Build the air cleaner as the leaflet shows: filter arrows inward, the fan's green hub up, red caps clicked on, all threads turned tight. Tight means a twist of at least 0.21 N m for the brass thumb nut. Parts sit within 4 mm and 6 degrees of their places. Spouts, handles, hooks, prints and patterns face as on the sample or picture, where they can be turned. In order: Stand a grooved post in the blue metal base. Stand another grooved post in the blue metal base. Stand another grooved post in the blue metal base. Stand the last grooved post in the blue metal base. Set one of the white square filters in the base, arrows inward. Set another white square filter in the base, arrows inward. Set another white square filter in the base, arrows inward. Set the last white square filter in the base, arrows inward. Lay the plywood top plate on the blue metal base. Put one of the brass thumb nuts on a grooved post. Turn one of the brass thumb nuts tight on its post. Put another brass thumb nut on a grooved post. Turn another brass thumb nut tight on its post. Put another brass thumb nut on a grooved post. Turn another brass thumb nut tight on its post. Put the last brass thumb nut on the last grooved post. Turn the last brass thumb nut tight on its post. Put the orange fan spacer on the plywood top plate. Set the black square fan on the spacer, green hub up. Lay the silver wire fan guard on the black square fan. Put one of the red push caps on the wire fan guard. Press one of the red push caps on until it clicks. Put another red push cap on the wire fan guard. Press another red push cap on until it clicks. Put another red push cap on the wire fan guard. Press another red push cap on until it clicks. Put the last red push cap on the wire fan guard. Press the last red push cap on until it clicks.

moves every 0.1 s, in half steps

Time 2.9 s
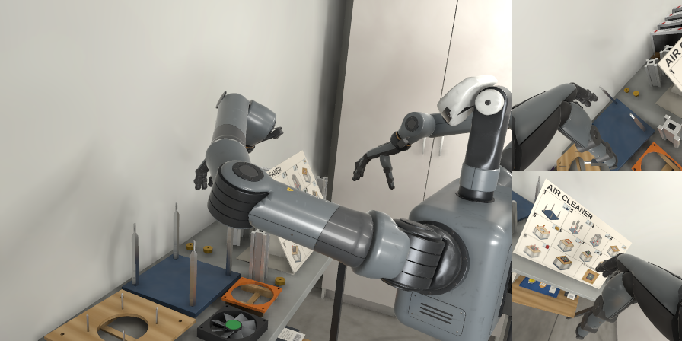C517 R600615606500600499423500563096t517487622i529606624m506607625r482607621e686546537 L487604539501600500578499437096t517513622i529394623m506393625r482393621e496569435

hold
R500488500 L500488500
R500472500 L500472500
R501450499 L500450500
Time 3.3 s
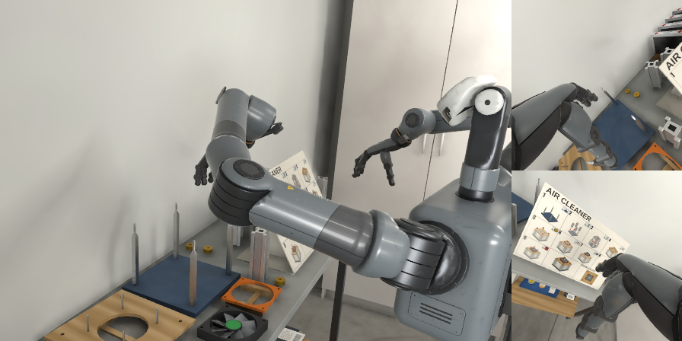C517 R600611606500600499423501563096t517487622i529606624m506607625r482607621e686546536 L487600539501600500578499437096t517513622i529394623m506393625r482393621e497568436

R501430499 L501428499
R501422499 L501414499
R501424499 L501408499
R500438500 L500404500
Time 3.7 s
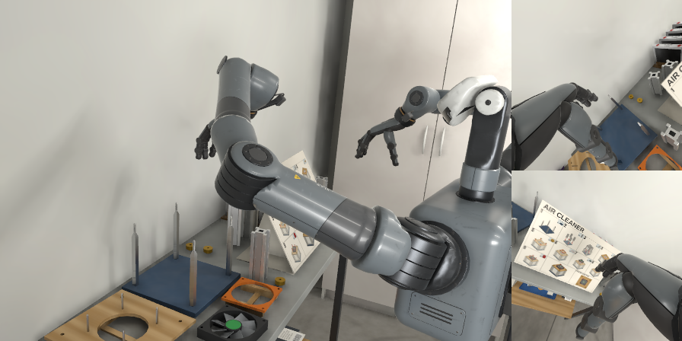C517 R600596605500600499423500563096t517487622i529606623m506607625r482607621e686544533 L487584539501600500578499437096t517513622i529394623m506393625r482393621e499562438

R500454500e504506504 L500402500
R500474500e507512510 L500404500
R500490500 L501404501
L501410501
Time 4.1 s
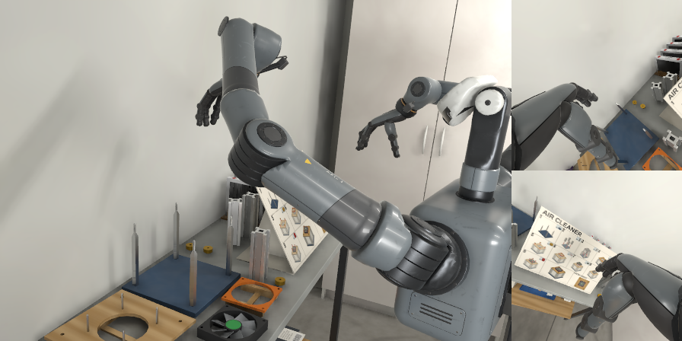C517 R600590605500600499423501563096t517487622i529606623m506607625r482607621e686545534 L487560539501600500578499437096t517513622i529394623m506393625r482393621e504554444

L500418500
L499434499
L499454499
L500474500
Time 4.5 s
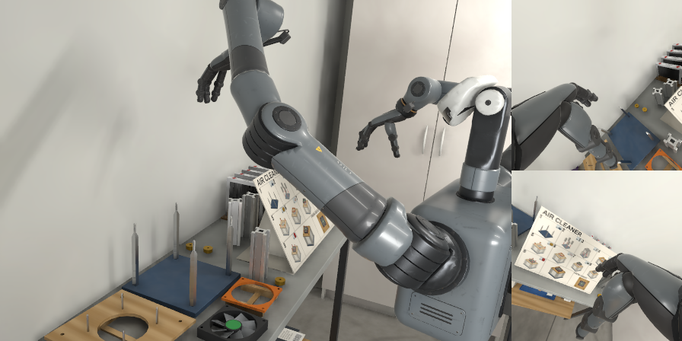C517 R600590605500600499423501563096t517487622i529606623m506607625r482607621e686545534 L487547539501600500578499437096t517513622i529394623m506393625r482393621e510547449

hold
hold
hold
hold
hold
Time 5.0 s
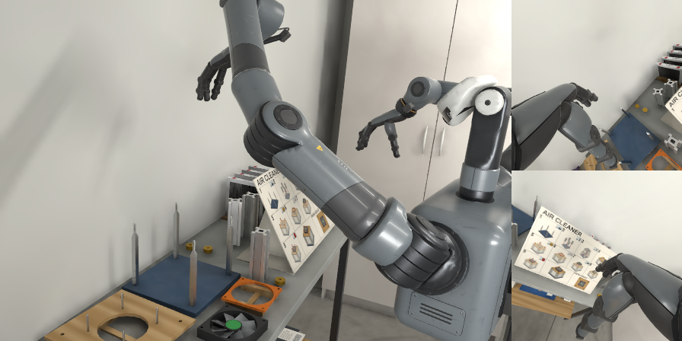C517 R600590605500600499423501563096t517487622i529606623m506607625r482607621e686545534 L486546539500600500578500437096t517513622i529394623m506393625r482393621e510546449

B501500504
B501500511
B502500519
B503500527
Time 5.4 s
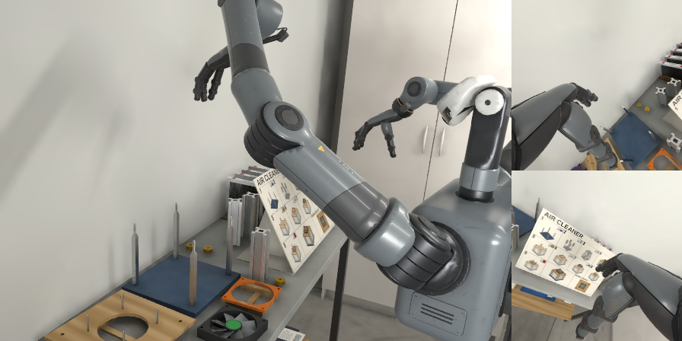C517 R596590605500600499421501561096t517487622i529606623m506607625r482607621e684545536 L484546536500600500579500439096t517513622i529394623m506393625r482393621e510546447

R496500498 L496500496 B504500533
B505500539
B505500545
B506500551
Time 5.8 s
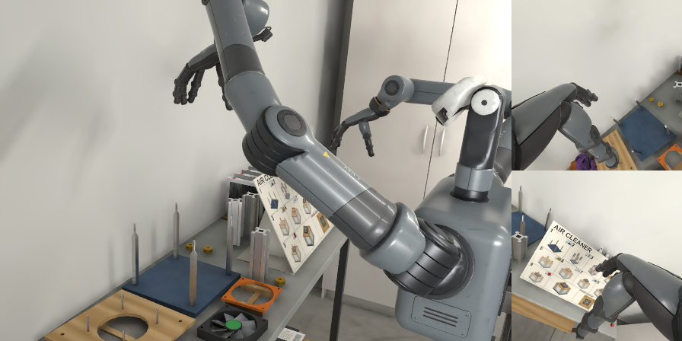C517 R580590603500600499415501553096t517487622i529606623m506607625r482607621e672545545 L475546524500600500585500447096t517513622i529394623m506393625r482393621e510546436

R499498498 B507500557
B508500561
L496500498 B508501566
B508501571
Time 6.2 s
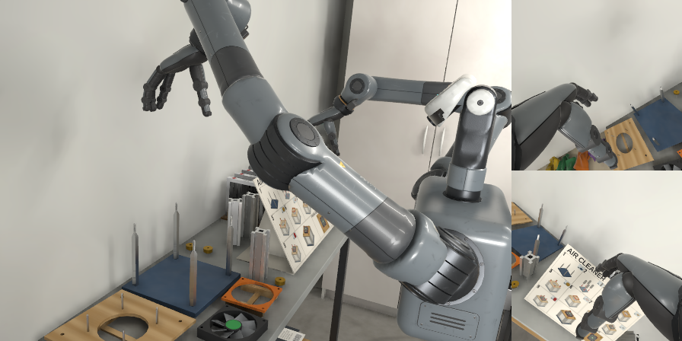C517 R548590595500600499406501535096t517487622i529606623m506607625r482607621e653545555 L462546496500600500594500465096t517513622i529394623m506393625r482393621e513546418

R499500498 B509501575
B510501578
L501500497 B510501580
B510501582
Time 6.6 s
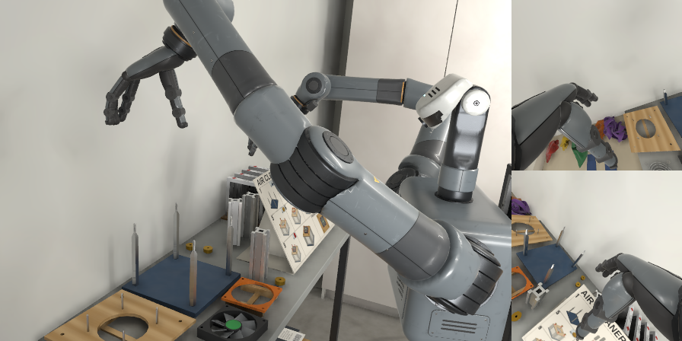C517 R514590577501600499401501513096t517487622i529606623m506607625r482607621e625545563 L453546461500600500599500488096t517513622i529394623m506393625r482393621e521546397

B510501583
B510501584
L502498498500498500500 B510501585
B510501584
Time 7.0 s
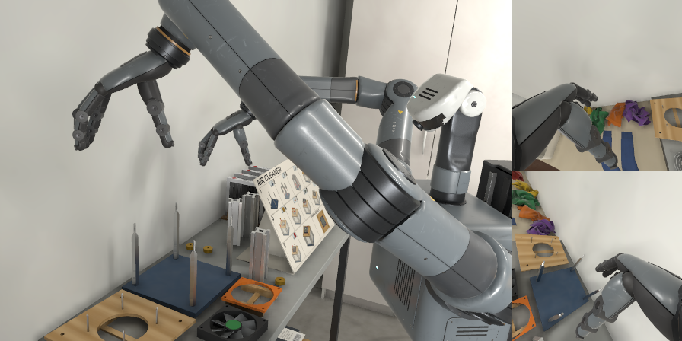C517 R483590550501600499401501487096t517487622i529606623m506607625r482607621e594545564 L453546421500600500599500514096t517513622i529394623m506393625r482393621e535546377

B510501583
B510501581
B509501579
B509501575
